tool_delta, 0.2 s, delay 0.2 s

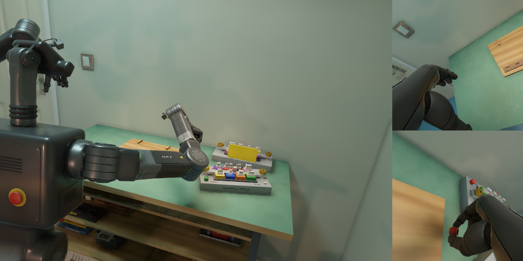R 26 522 1182, 14 98 -12, 68 -1 74, 5, tips 15 33 124, 16 61 125, 6 45 64, -10 42 57, -22 42 52. L -531 237 1027, 0 100 0, -14 0 -99, 96, tips 15 12 123, 21 -106 124, 4 -106 125, -13 -107 122, -28 -104 102. Base. Camera 598, 3 34 94, 100 -9 0

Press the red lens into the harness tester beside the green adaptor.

R535449510501582501495t501507498i501494498m500500500r500500500l500500500 L500500500500500500500 B500500500
